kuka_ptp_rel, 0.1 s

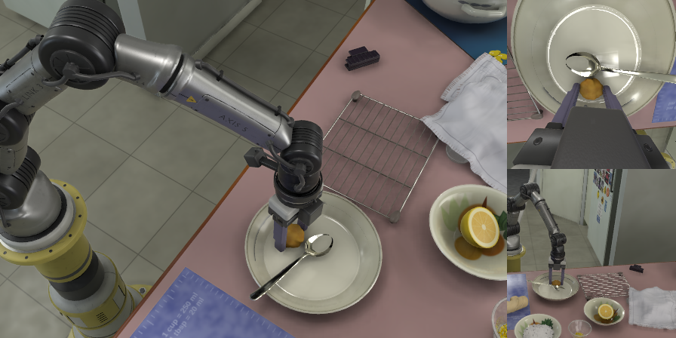R joints 39 23 19 84 0 53 39, 362 -298 920, 0 0 -100, -98 -21 0, 45. Camera 99 -599 1673, 31 49 -82, 84 -53 -1

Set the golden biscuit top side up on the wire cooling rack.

PTP_REL {A1 -0.01, A2 -0.06, A3 -0.05, A4 0.03, A5 -0.05, A6 0.19, A7 0.02}
GRIP(41.7)
